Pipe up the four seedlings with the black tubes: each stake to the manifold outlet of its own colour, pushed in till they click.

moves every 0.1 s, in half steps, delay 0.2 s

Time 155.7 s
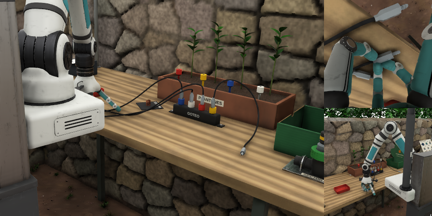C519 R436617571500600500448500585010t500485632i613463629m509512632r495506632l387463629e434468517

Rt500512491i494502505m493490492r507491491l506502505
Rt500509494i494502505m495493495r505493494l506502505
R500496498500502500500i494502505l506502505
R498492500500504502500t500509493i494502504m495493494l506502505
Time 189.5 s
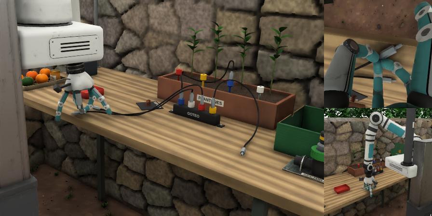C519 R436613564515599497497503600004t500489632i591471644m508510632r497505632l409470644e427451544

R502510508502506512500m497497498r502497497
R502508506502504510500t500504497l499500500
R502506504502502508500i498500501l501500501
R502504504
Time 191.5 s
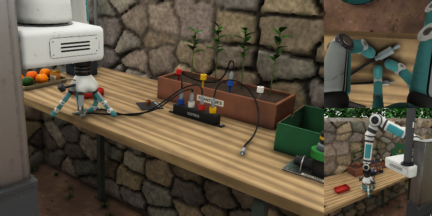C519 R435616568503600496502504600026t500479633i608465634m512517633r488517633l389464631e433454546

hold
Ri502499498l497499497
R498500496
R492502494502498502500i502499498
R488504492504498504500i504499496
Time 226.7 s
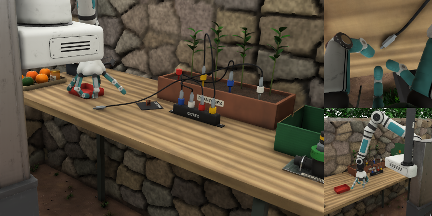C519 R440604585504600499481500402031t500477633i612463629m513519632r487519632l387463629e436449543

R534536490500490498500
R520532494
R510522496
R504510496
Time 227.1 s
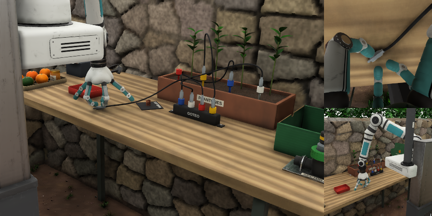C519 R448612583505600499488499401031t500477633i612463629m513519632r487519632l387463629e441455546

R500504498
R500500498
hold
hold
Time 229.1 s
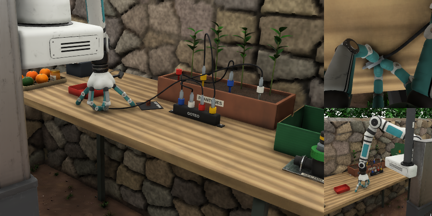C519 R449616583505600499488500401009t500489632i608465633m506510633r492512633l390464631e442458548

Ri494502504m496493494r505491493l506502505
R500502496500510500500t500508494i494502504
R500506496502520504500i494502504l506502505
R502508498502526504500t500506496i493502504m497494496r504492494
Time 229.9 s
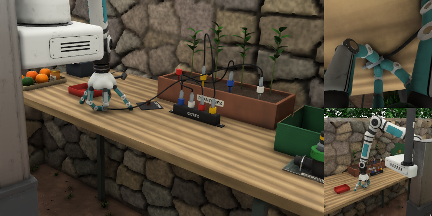C519 R449616584502600501472501404009t500489632i599465639m506510632r493512632l394466635e443458548

Rt500503498m499497498
R500510494498504502500t500502499i496504503r501495497l503501502
R500506494t500501500i499501501m500499500r500498499l501500501
R500504494t500499500i499500500m500501500r500501500l500499500
R502502494i499500500l501500501
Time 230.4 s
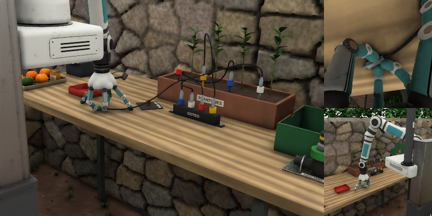C519 R449616584502600501470501404010t500488632i599464639m507510632r493512632l394467636e443458547

Rt500499500i500501500m501501500r499501500l501500501
Rt500499500i500501501m501501500r499501500
Rt500497500i499501501m502503500r498503500
Rt500495500m502503500r497504500
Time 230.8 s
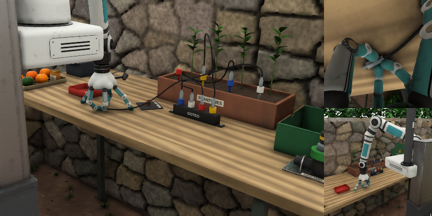C519 R449616584501600500470501405012t500487632i599463638m507511632r492513632l393466635e443458547

R500502496i498502502m502503500r498502500
Rt500498500i498502502
Ri497502502r501499500l502501502
Rt500498500i500502501m502502500r500501500l501500501
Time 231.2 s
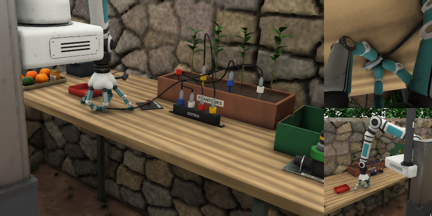C519 R449616583501600500469500405019t500483632i601463638m509514632r490516632l393466635e444458547

R502500496t500496500i505502498m503503500r498502500l500499500
R502498496i509502494l499499499
R502496498i510501493l493497493
R502496498i509499493
R502500498i506498494l496498496
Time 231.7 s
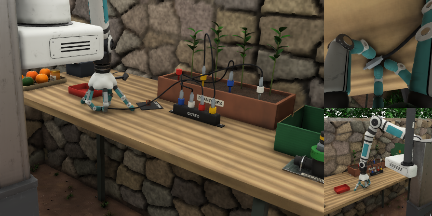C519 R450616583501600500469500405024t500480632i604464636m511516632r489517632l393466634e444458547

R500504498r499500500l497499497
R500504498l497499497
Ri501499499
hold
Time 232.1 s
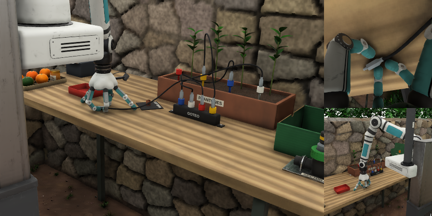C519 R450616583501600500469500405027t500478632i612464630m513517632r488518632l389464631e444458548

Rt500500501r500500501
Rt500501501m499499501r500499501l499500499
Rt500504501m497496501r502496501
R500500496t500505500m497496500r503496500
R500502496t500505500m497496500r503496500
R500502498t500505500m497496500r503496500
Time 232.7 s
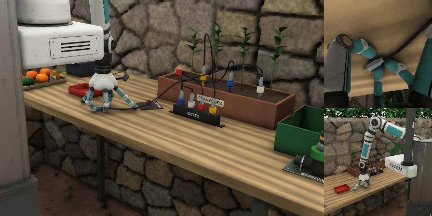C519 R450617583501600500469500405025t500480633i613463629m512516633r488517633l389464631e444458548

Rt500504500m497496500r503496500
Rt500499500m497496500r500501500
Rt500499500m497496500r499501500
Rt500501500m500500499r500499500
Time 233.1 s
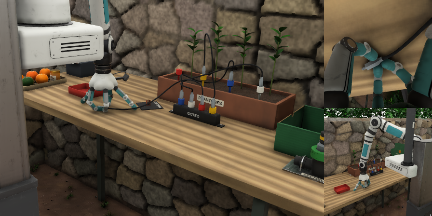C519 R450617583501600500469500405014t500485633i613463629m508511633r491513633l390464632e444458548

Rt500507496i497501502m497496496r504494497l499500499
Rt500513491i494502505m494492492r507490492l502500501
Rt500516487i494502505m492489489r509488489l505501504
Rt500515488i494502505l507502505
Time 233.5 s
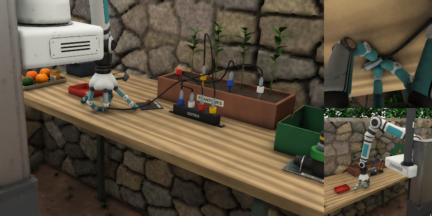C519 R450617583501600500469500405012t500486632i612464630m507510632r491512632l390464632e444459548

Ri494502505l507502506
Ri494502505m493491492r507490492l507502505
Ri494502504l506502505
Ri494502504
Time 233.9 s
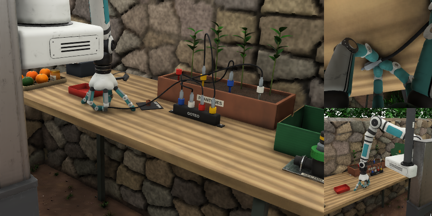C519 R450616584500600500469500405007t500487632i607465634m506508630r493510630l393465635e444458548

R500502496
R500490494498500498500i494502504l506502504
R500472494498500496500
R502444496498502494500t500513489i494502504m494492493r506491493
R504418498498502490500t500510492i493502504m496494495r505493495l505501503
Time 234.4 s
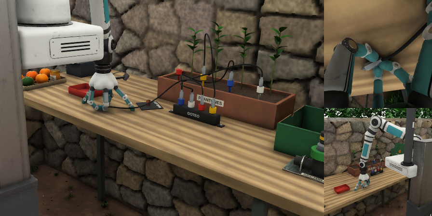C519 R450616583501600501469501405007t500487632i602467637m506508630r493510630l396467637e444457547

R508398498498502486500m495493495l506502503
R512388500498504482500t500512490i494502503m494492494r506491494l506502503
R518386504498506478500t500514488i495502503m494491492r507490492l504501502
R524390510498508474500t500515487m493490491l505501502
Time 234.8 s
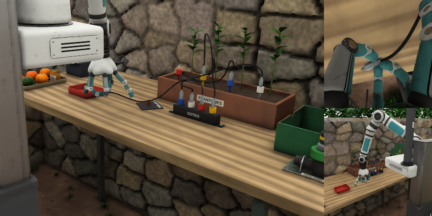C519 R451599583508600500468502405008t500487632i595469642m506508630r493510630l403469642e441444540

R532394518498508472500i497501502
R542400524500508472500r507490492
R554408530500508470500
R562416534498508468500
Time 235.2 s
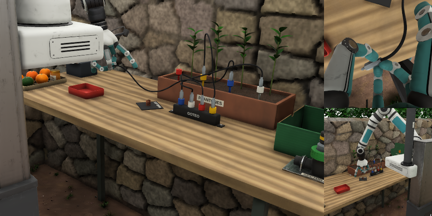C519 R457575586526597498464508407007t500487632i590471644m506507630r493510630l409470644e436431528

R572426538498510466500
R580438542498510466500
R586452544498508464500
R592464542498508464500
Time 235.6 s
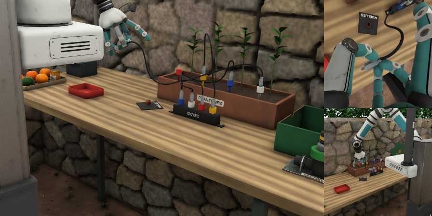C519 R469558593545589496461515409007t500487632i589471645m506507630r493510630l410471645e436428525

R596480540502506462500
R600498540506504460500
R598520536510502460500
R594540532512498462500
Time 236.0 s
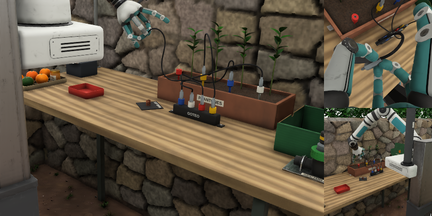C519 R489547603566575491460525412007t500487632i589471645m506507630r493510630l411470645e440436532

R590558528510496468500
R582572524508498476500
R566576518504498484500
R550572512500498492500
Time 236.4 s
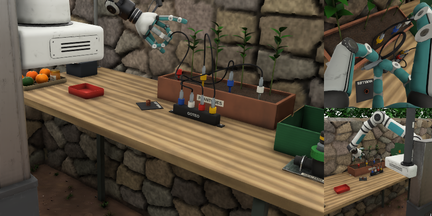C519 R511552612584553495468542415007t500487632i589471645m506507630r493510630l411470645e446451543

R530556506500500496500
R516538502
R506518500t500513489i499500500m494492493r506491493l501501501
Rt500511492m495494495r505493495
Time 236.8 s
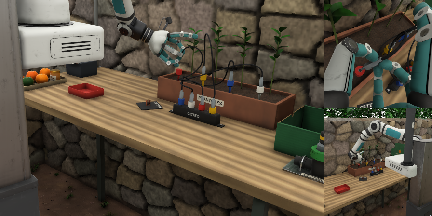C519 R526568617590544495473547416007t500487632i589471645m506507630r493510630l411470645e452468550

hold
hold
R500506494t500511491m496494495
R500514494t500509492m496495496r504494496
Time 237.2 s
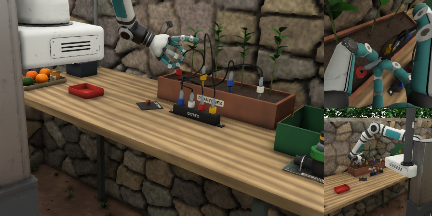C519 R526571617590544496473547416007t500487633i588471645m506507630r493510631l411471645e453470551

R500518494t500509493m497496497r503495497
R500516494t500508494i501500500
R502514496m497496497
R500510498t500507495m497497498r503496498
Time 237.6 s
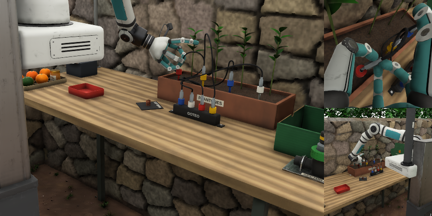C519 R526574617590544496473547416008t500487633i588471645m506508631r493510631l411471646e453472551

R496504502
R492500506502498500500
R490496508504498502500
R488494510506500504500
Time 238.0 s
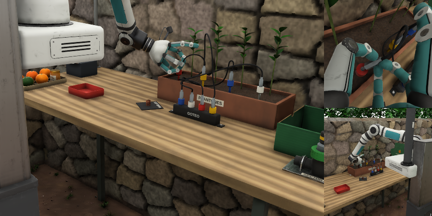C519 R526576617590544496473547416008t500486633i589471645m506508631r493511632l411471646e453474552

R488494512508500506500t500509493m496495496r502494496
R486496514512500508500m495495496r502493495
R488498512514500510500
R490504510514500510500
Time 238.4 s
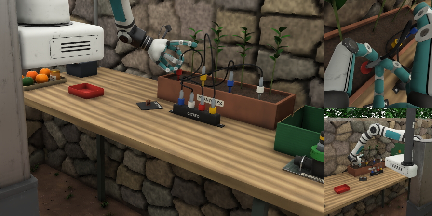C519 R525576619589546497473549417009t500487633i589471645m507507631r495512632l411471646e452473552

R494508506510500506500
R496510502
hold
hold
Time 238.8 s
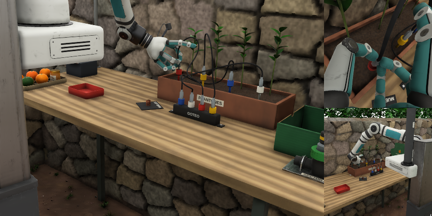C519 R523576622586551502469555422009t500487633i589471645m509506630r499513632l411471646e452471551

hold
hold
hold
hold
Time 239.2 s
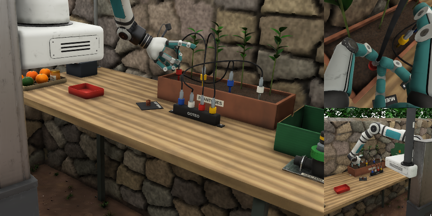C519 R522576622586551502469555422009t500487633i589471645m509505630r499513632l411471646e452471551

hold
R504506498t500516487i503499498m489493492r501486490l496499498
R506506498t500524477i504499498m485487484r506480482l495498497
R506506498t500527471i502499499m483484479r508477477l497499498
Ri499500500l501500500
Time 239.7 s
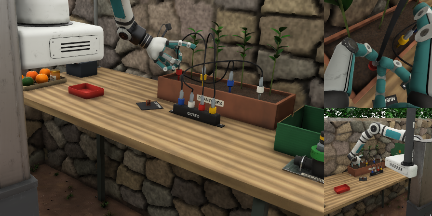C519 R523576622586551502469555422009t500487633i590471645m509505630r499513631l411471645e452471551

Rt500523475i498501501m483486481r506478481
Ri498501501
hold
Rt500523476m484487482r506480483l501500501
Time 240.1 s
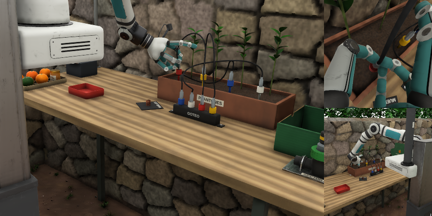C519 R523576622586551502469555422005t500491630i591470644m509501628r502512628l409470644e452471551

Rt500517483i505498497m488492488r503484488l495498498
R500502494t500504495i513496492m495502498r496494498l485495491
R500500496t500493502i520494487m502511504r490502504l483495489
Rt500492502i515495490m503513505r488504505l484495489
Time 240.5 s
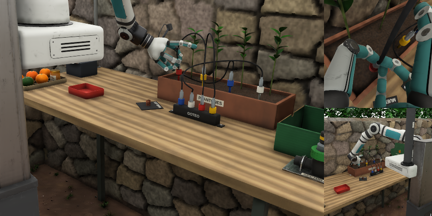C519 R523576622586551503469555423005t500490630i590471644m509500628r502512628l409470644e452471551

R498498498t500492502i509497493m503514505r488504506l489497491
R498494498t500495501i506498495m501507502r489503504
R496492498t500499500m499503500r489500503l497499497
R494490496t500501500m498500500r491500502
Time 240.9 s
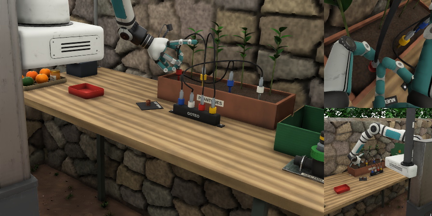C519 R524576622586551502469555422016t500483632i608465633m511510631r496515631l392465633e452471551

R494492498t500502500r492498501
Rt500502499m499499499r497497499
Rt500507495i496501503m497496496r504492495l503501503
Rt500511492i494502505m494492494r507488492l506502505
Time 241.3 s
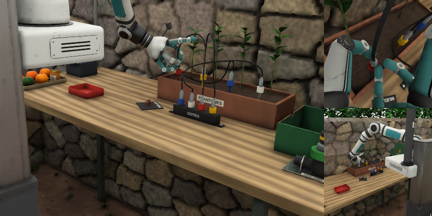C519 R523575622586551502469555422024t500481633i613464629m511514633r488519634l388464629e452470551

Rt500511492i494502505m495493494r507488492
R498498500502500500500t500508494i494502505m497495497l506502505
R498500502t500506496i494502505r501490496l506502505
R496500502i494502505m499500501l506502504
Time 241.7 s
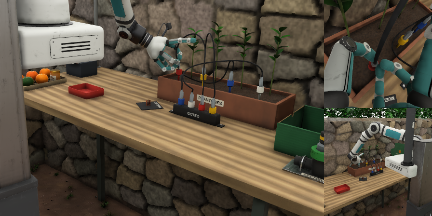C519 R523575622586551502469555422012t500486630i608465633m506508628r494516631l392465633e452470551

R494500504i494502504l506502504
Rt500505497i494502504r499493498l506502504
Ri493502504m498500501l507502504
Ri493502504l507502504
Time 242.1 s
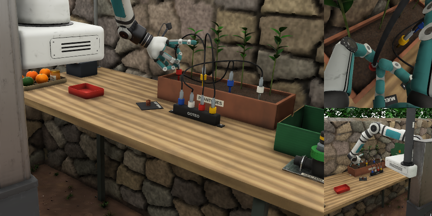C519 R523575622586551502469555423008t500487630i601467638m506506627r497514630l399467638e452470551

Ri493502504r498492497l507502504
Rt500506496i494502503l506502503
hold
hold
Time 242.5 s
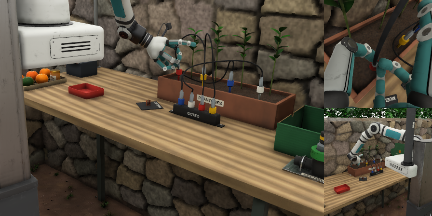C519 R523575622586551502469555423008t500487630i595469642m506505628r497514630l406469642e452470551

R500500498
R504500496
R506500494
R508500494i499500500m498501500r499493498
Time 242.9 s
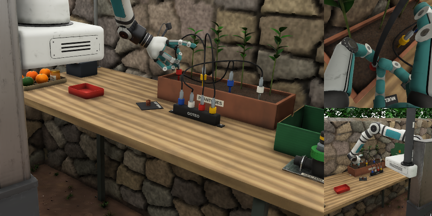C519 R523575622586552502469555423007t500488631i590471645m506505628r497513630l410471645e452470551

R508500494
R508502494t500505497
R506502494
R502504496m498501501r500494498
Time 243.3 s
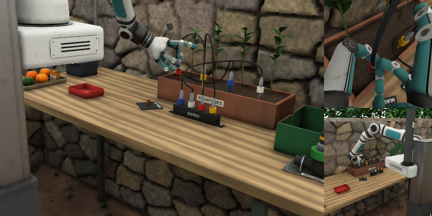C519 R524576622586552502469555423004t500489630i589471645m506504627r496511629l410471645e453470551

R500504498
Rt500504498r501494498
hold
hold
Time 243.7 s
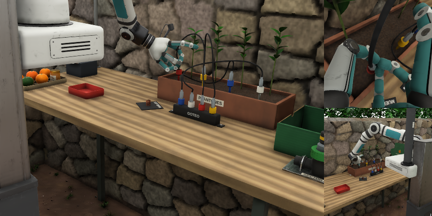C519 R525576621586551502469555423002t500491629i589471645m505503627r496510630l410471645e453470551

R498500498
R498498498t500499499i507498497m500505502r498498499l494498497
R496498496t500491502i513496493m505511504r493505501l487496492
R496496496t500485503i518494489m508516505r490509502l480494487
R494494496t500486503i513496491r490510502l486495490
R494494494i512496491m505508502r492508502l490497493
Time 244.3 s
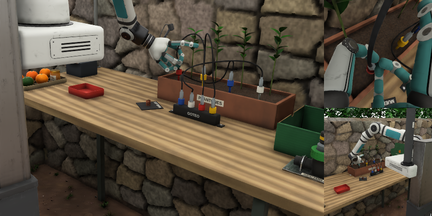C519 R525576621586551502469555423006t500489630i594469642m507506629r495511631l406469642e453470550

R494496494t500497500i508497493l494498495
R494496496r499501500
R492496500r501499500l497499498
R490498504i503499498
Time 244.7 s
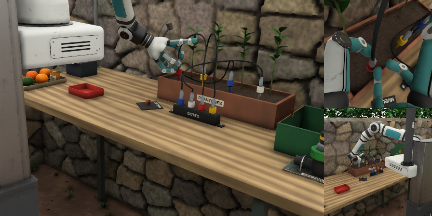C519 R523575621586551503469555423034t500475633i612463630m514519633r484521633l389464631e453469550

R492500508
R494500508i502500498
R494500506i501500499
R496498506
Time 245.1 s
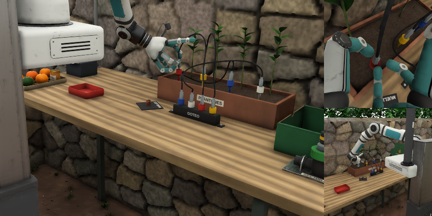C519 R522576622586551502469555423033t500475632i612463629m514519633r485520633l388464630e452470551

Rl498499498
R498498498
hold
hold
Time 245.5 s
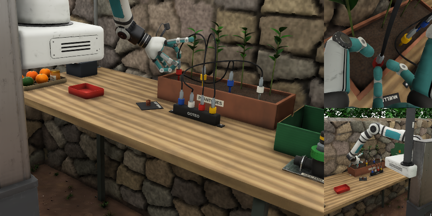C519 R521576624586551502469555423033t500475632i613463629m514519633r485520633l389464631e451471551

R502496496t500502500m499498500r501499500
R506496496t500505500m497496500r503496500
R506496494m497496500
R506496494t500504500m497496500r503496500
Rt500504500m497496500r503496500
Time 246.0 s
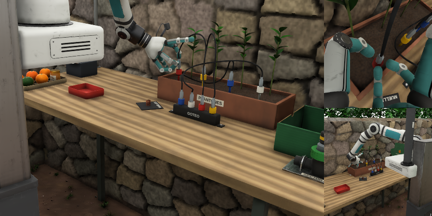C519 R521576624586551503469555423030t500477632i613463629m513518633r486519633l387463629e451471551

Rt500504500m497496500r503496500
Rt500504500m497496500r500500499
Rt500505500m497496499
Rt500505501m497496500r499502500
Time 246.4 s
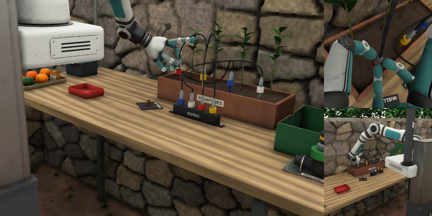C519 R522575623586551503469555423019t500483632i613463629m510513633r489514633l387463629e452471551

Rt500505500m497496499
Rt500501499m499499499r501499500l501500500
Rt500503496i497501503m497496496r502497498l502501502
Rt500505494i494502505m496494494r504494496l505502505
